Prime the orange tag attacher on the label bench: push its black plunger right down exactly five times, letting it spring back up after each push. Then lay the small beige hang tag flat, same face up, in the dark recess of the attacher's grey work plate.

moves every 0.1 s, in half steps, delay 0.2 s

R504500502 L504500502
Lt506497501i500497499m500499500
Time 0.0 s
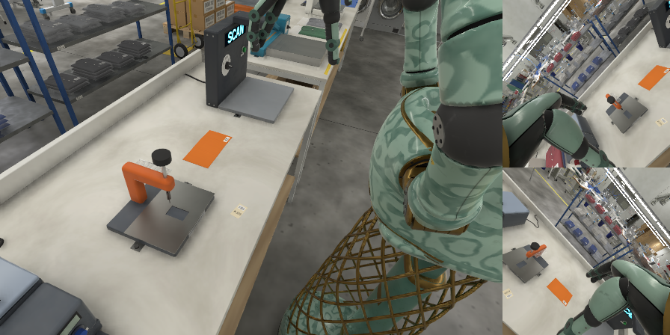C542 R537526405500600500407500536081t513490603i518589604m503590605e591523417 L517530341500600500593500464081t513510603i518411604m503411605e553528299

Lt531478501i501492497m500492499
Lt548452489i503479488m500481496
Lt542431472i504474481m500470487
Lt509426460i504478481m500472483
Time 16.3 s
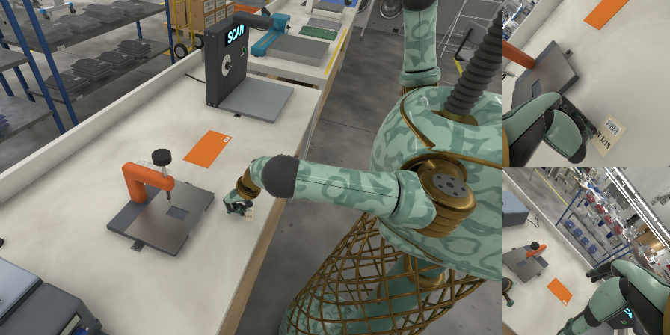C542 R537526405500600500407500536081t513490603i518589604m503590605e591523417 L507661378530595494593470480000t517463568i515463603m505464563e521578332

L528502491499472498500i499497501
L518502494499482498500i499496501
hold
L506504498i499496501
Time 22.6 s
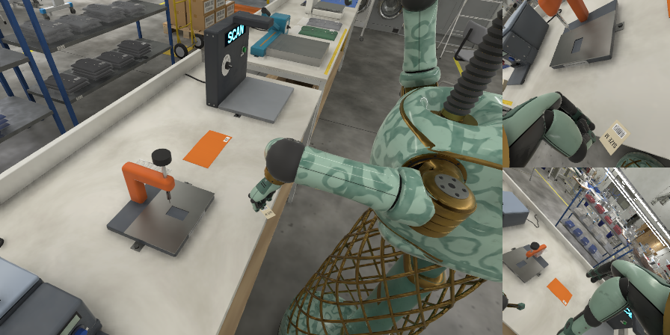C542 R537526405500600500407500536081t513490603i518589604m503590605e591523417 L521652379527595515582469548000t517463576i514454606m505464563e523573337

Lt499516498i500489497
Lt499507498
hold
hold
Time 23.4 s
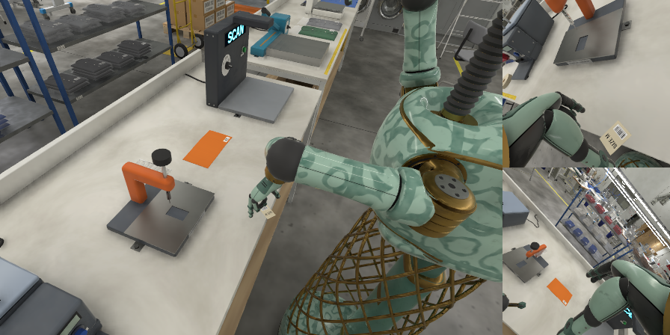C542 R537526405500600500407500536081t513490603i518589604m503590605e591523417 L522651379524595518577470557051t513504604i513416605m505464563e523573337

L525494483506426501500t500488500i500513500
L527498479510426500500t500488500i500512500
L528504478518428501500t500490500i500512500
L530510479527430502500t500492500i500512500
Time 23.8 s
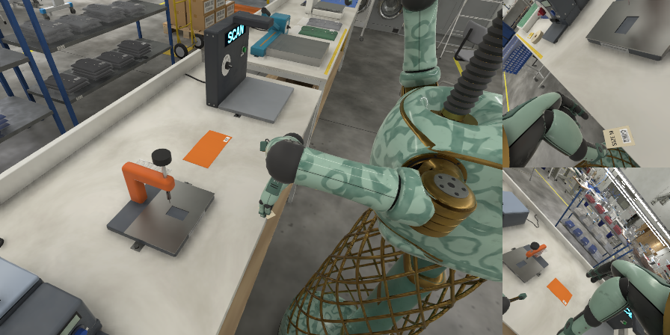C542 R537526405500600500407500536081t513490603i518589604m503590605e591523417 L525649376511595530539468586027t513488605i513433605m505464563e523574337

L527516479536434505500t500494500i500505500
L525522480543440507500t500493498i501508498m500500499e492528438
L522528486551448511500t500498500i500503500m500499500e497542434
L518532491557454514500t500495499i500506499e505558435
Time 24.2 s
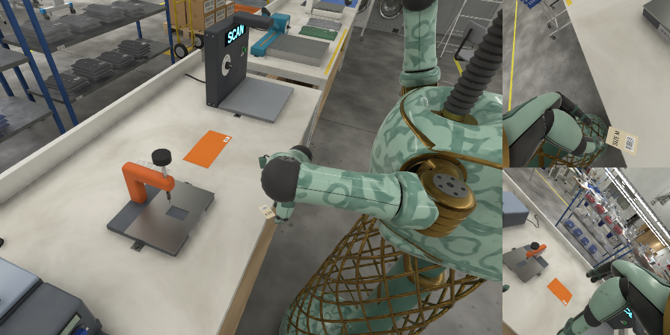C542 R537526405500600500407500536081t513490603i518589604m503590605e591523417 L530651373488585552495448585012t513478605i513444605m505464563e521576329

L515536496562462518500t501484495i502515495m500500498e516576429
L510538500564470521500t500498500i500502500m500501500e532590430
L507532502556478523500t501491497i501508497m500500499
L502526503543486520500t499507503i498491503m500500501
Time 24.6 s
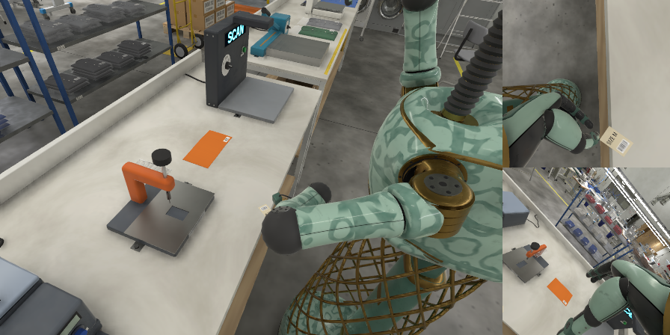C542 R537526405500600500407500536081t513490603i518589604m503590605e591523417 L532658372460553574480416549000t513468602i514455602m505463561e522589314

L500518503531492514500i499493502
L500512503521496511500
L500506503511498507500
L501502502t500501500
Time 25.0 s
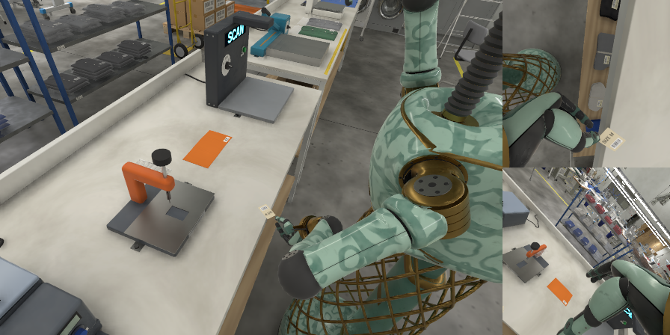C542 R537526405500600500407500536081t513490603i518589604m503590605e591523417 L532662372447524581487403520004t513472605i513449605m505463562e529603304

hold
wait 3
L501500502
hold
L502500503
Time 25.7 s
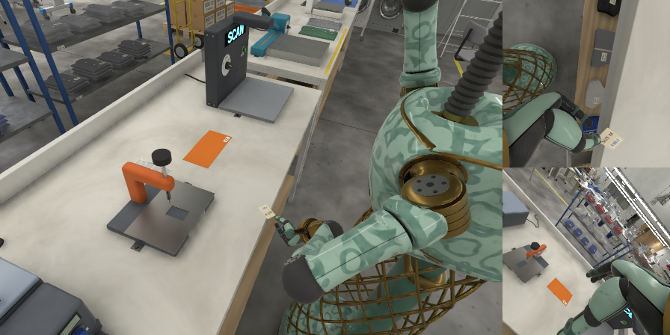C542 R537526405500600500407500536081t513490603i518589604m503590605e591523417 L532662373446521582489402517006t512474605i513448605m505463562e531605303

hold
hold
hold
L492502516500498500500
L485504532
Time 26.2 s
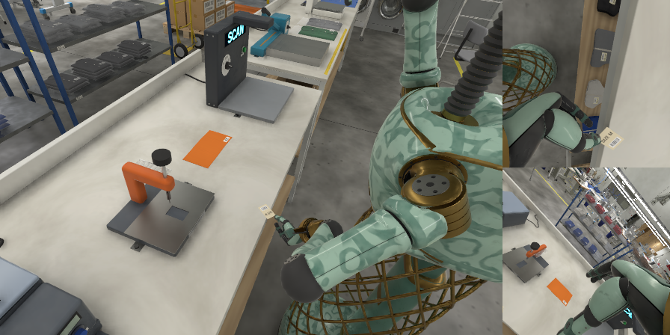C542 R537526405500600500407500536081t513490603i518589604m503590605e591523417 L532662373446521582489402517006t512474605i513448605m505463562e531605303

L486504531
L490500520
L495498509
hold
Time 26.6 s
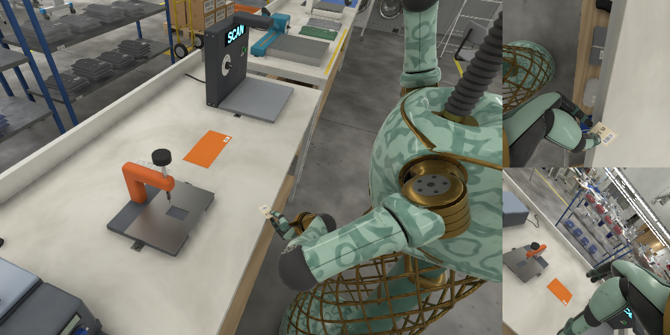C542 R537526405500600500407500536081t513490603i518589604m503590605e590523417 L529663378446521581488402517006t512474605i513448605m505463562e530605308

hold
L504500499
Lt500495500i500503501
Lt500494500i500504501
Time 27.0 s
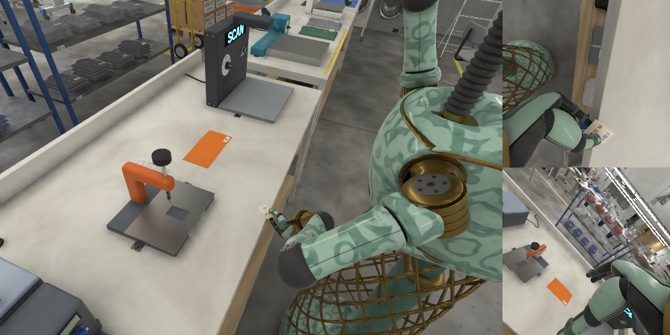C542 R537526405500600500407500536081t513490603i518589604m503590605e591523417 L528663379446521581488402517006t512474605i513448605m505463562e529605308

Lt500494500i500506500
Lt500494499i501508499
L503498500t500494500i501507499
L503488500t501497499i501504499
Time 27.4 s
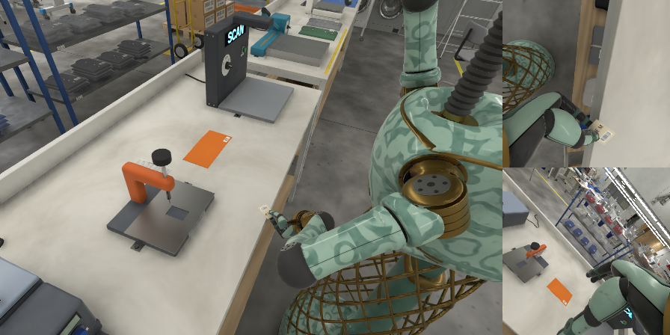C542 R537526405500600500407500536081t513490603i518589604m503590605e591523417 L529663379446521581488402517000t512468605i513452606m505463562e529605309

L502478499t501496498i501504498m500500498
L499472498498494497500t501494498i501505498m500500497
L494468499497486492500
L482464496497480487500t500495499m500500497
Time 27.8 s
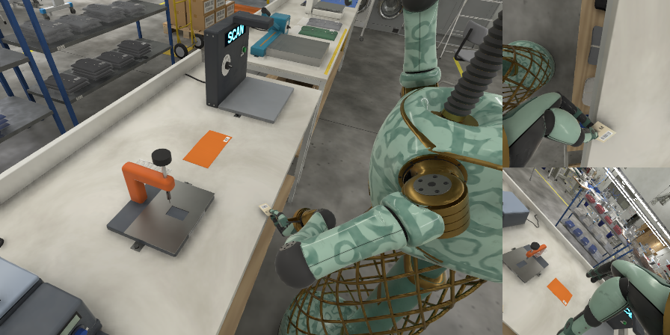C542 R537526405500600500407500536081t513490603i518589604m503590605e591523417 L529661379446521581488402517000t513466604i514456605m505463562e529604308

L468462492496474485500
L455464487495472484500
L446470486495472484500
L436474486495472484500
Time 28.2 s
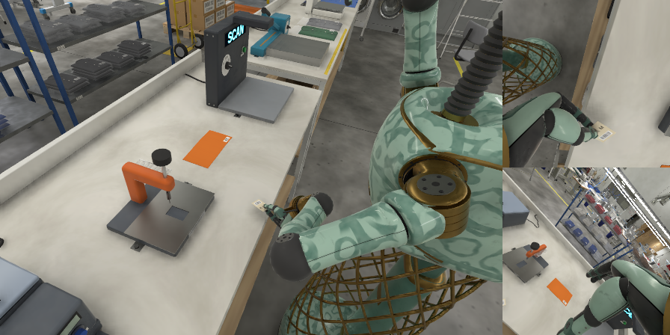C542 R537526405500600500407500536081t513490603i518589604m503590605e591523417 L523652377435530570475405518000t513465604i514456605m505463558e526598308

L429478484495472484500
L424482483496472482500
L418486483495472484500
L413490486495472484500
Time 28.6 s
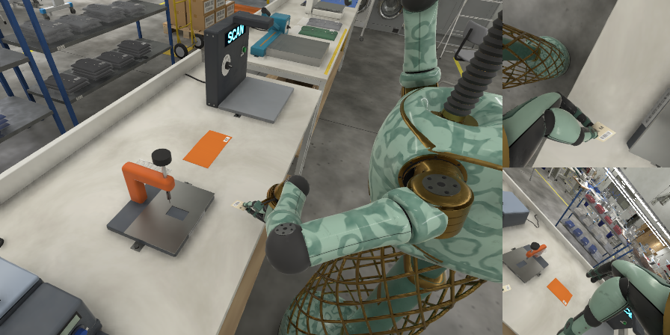C542 R537526405500600500407500536081t513490603i518589604m503590605e591523417 L507647373427541554459410514000t513465605i514456605m505463558e523589306

L410494489496474485500
L408500493496478488500e494502535
L412504498496480488500
L427506501497486492500
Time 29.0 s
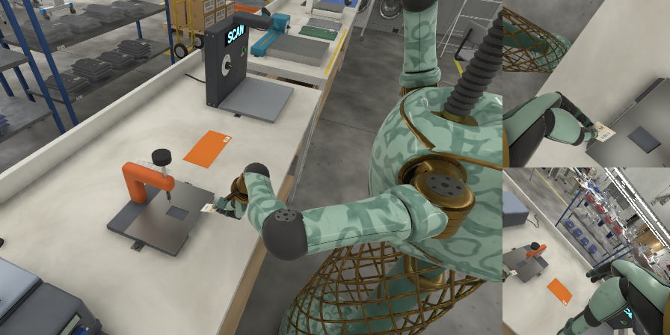C542 R537526405500600500407500536081t513490603i518589604m503590605e591523417 L487646370423552538446416508000t513465605i514456605m505463558e522584308

L445508505498492497500
L465508507
L479506506498498501500
L492504503
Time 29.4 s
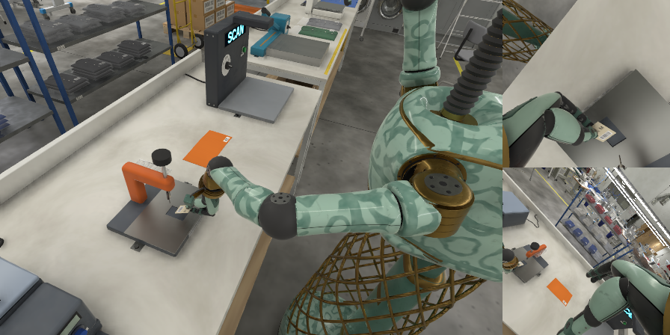C542 R536526405500600500407500536081t513490603i518589604m503590605e591523418 L472647370424557530441419504000t513465605i514456605m505463558e521586318

hold
hold
hold
hold
L507498499
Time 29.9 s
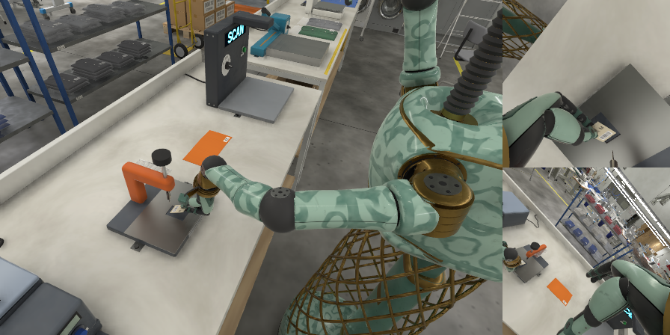C542 R537526405500600500407500536081t513490603i518589604m503590605e591523418 L468648371423557529441419504000t513465605i514456605m505463558e521587322

L509498498
hold
hold
hold
L497504502
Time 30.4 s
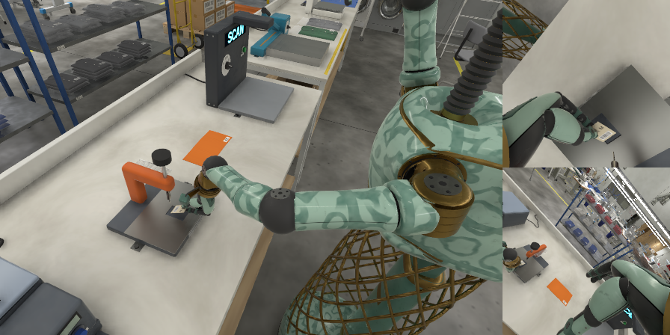C542 R537526405500600500407500536081t513490603i518589604m503590605e591523418 L469648371423557529441419504000t513465605i514456605m505463558e521587321

L492510506499502498500
L491512507499504498500
L493510508
L498510504
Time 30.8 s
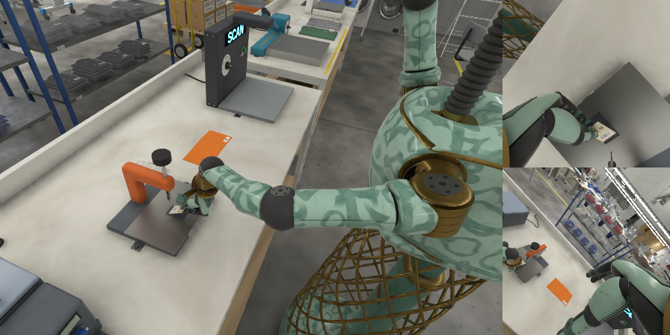C542 R537526405500600500407500536081t513490603i518589604m503590605e591523418 L467650371424558529441420505000t513465605i514456605m505463558e522588324

L500508500
L504504499
hold
hold
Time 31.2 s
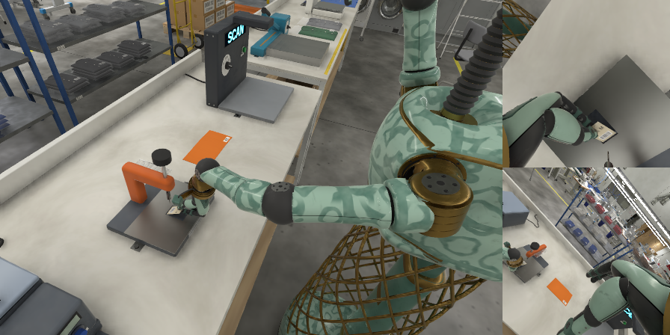C542 R537526405500600500407500536081t513490603i518589604m503590605e591523418 L465652373424558530441420506000t513465604i514456605m505463558e523590328

Lt502495499
hold
hold
hold
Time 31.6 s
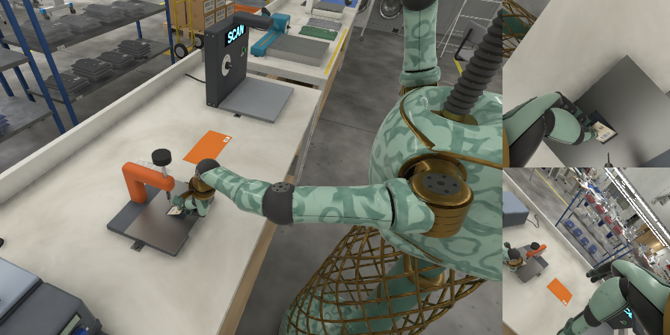C542 R537526405500600500407500536081t513490603i518589604m503590605e591523418 L465652373424558530441420506000t513465605i514456605m505463558e523590328

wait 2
Lt500498499i500502499
Lt500501500i500501500
Lt500502500i500499500
Lt500503500i500497500
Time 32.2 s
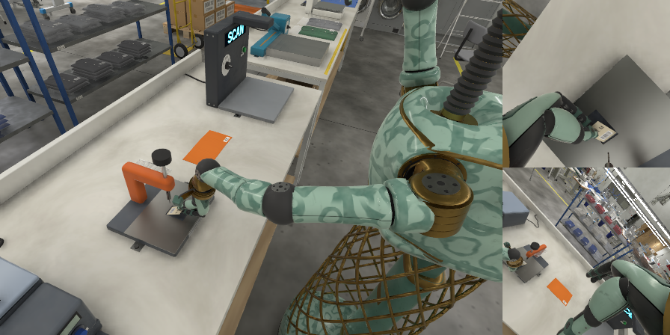C542 R537526405500600500407500536081t513490603i518589604m503590605e591523418 L465652373424558530441420506000t513465605i514455605m505463558e523590328

Lt501504500i500496500
Lt500507500i499493500m500500501
Li499495500m500500502
Lm500501503
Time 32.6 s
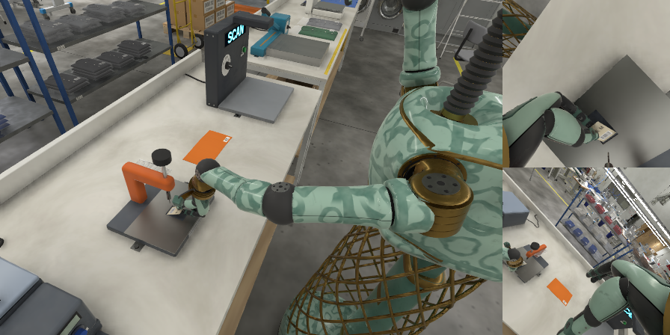C542 R537526405500600500407500536081t513490603i518589604m503590605e591523418 L465652373424558530441420506000t513468605i514453605m505463558e523590328

hold
Lm500500502
L509496498
L514496495m500499501
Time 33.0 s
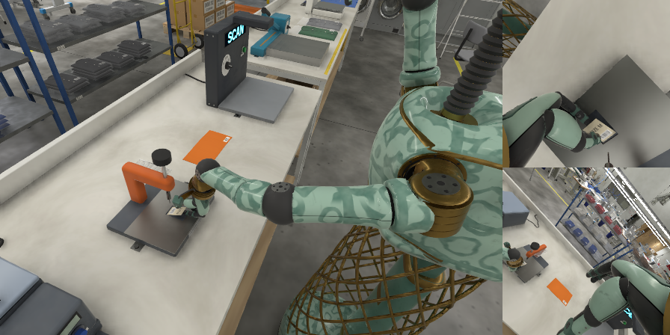C542 R537526405500600500407500536081t513490603i518589604m503590605e591523418 L465652373424558530441420506005t513474605i513448605m505464561e523590328

L519496492
L527496492m500500501
L534492489
L539488485
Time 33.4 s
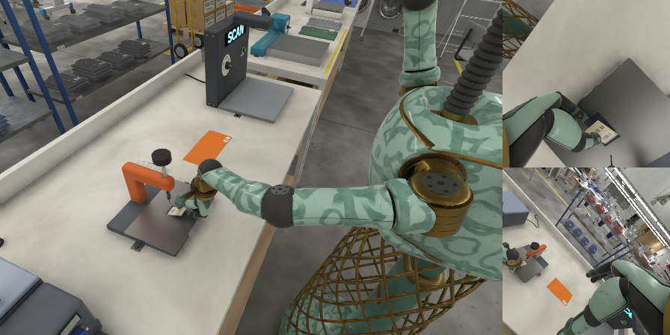C542 R537526405500600500407500536081t513490603i518589604m503590605e591523418 L467652372424558530441420506006t513474605i513448606m505463562e522589325

L549480482
L564464478
L570452476
L566444477
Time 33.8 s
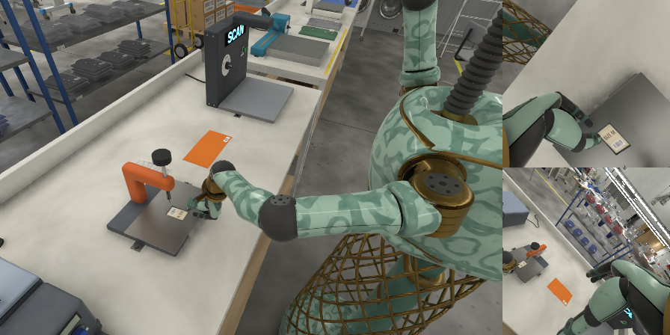C542 R537526405500600500407500536081t513490603i518589604m503590605e591523418 L474650369424558530441419505005t513474605i513448606m505464562e521586316

L555448480
L542458485
L525472493
L512488499
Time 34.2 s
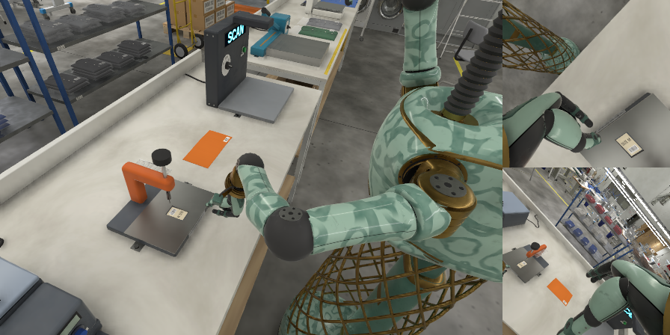C542 R537526405500600500407500536081t513490603i518589604m503590605e591523418 L487639364424557530441419505005t513474605i513448606m505464562e522578305

hold
hold
hold
hold
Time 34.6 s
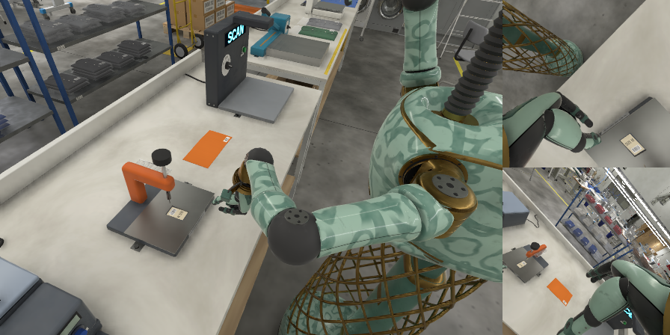C542 R537526405500600500407500536081t513490603i518589604m503590605e591523418 L492635363424558530441420505005t513474605i513448606m505464562e523577303

hold
L501498502
hold
L502500503
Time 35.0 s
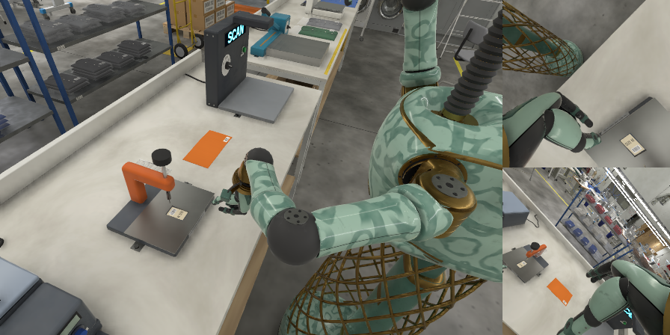C542 R537526405500600500407500536081t513490603i518589604m503590605e591523418 L492635363424558530441420505005t513474605i513448606m505464562e522576303

hold
hold
hold
hold
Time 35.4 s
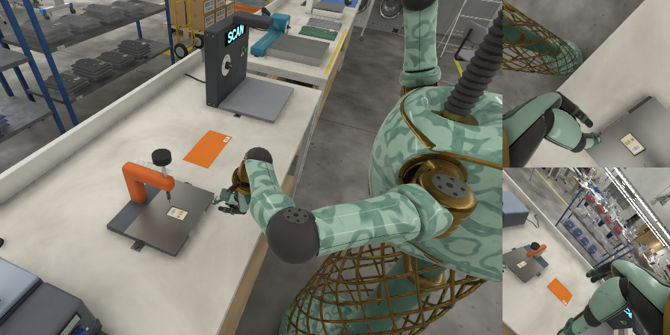C542 R537526405500600500407500536081t513490603i518589604m503590605e591523418 L491635363424558530441420506005t513474605i513448606m505464562e522576303

hold
hold
hold
hold
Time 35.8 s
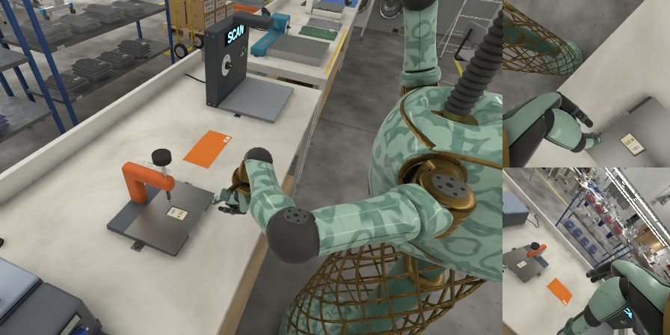C542 R537526405500600500407500536081t513490603i518589604m503590605e591523418 L491635363424558530441420506005t513474605i513448606m505464562e522576303

hold
hold
hold
hold
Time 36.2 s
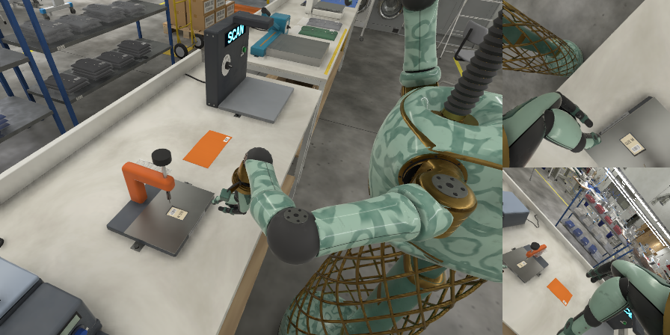C542 R537526405500600500407500536081t513490603i518589604m503590605e591523418 L491635363424558530441420506005t513474605i513448606m505464562e522577303

done
